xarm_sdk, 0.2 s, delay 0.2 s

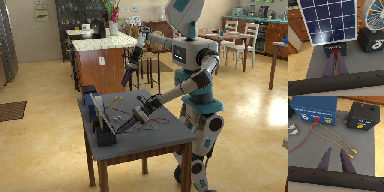R 472 -239 149, 45 1 -89, 1 -100 0, 34. L 629 290 52, 85 0 -53, 0 -100 0, 12. Base. Camera 897 1615 736, -28 -90 -34, -95 31 -3
right.set_servo_cartesian([471.8, -239.4, 148.7, -179.9, -26.6, 0.6])
right.set_gripper_position(223)
left.set_servo_cartesian([628.7, 289.9, 51.8, 179.7, -57.8, 0.2])
left.set_gripper_position(76)
base.move(0.0, 0.0, 0.0)

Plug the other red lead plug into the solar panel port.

right.set_servo_cartesian([472.5, -239.3, 148.5, -179.9, -26.5, 0.6])
left.set_servo_cartesian([642.2, 289.5, 53.3, 179.7, -58.0, 0.3])
left.set_gripper_position(2)
base.move(0.3, 0.0, 0.0)
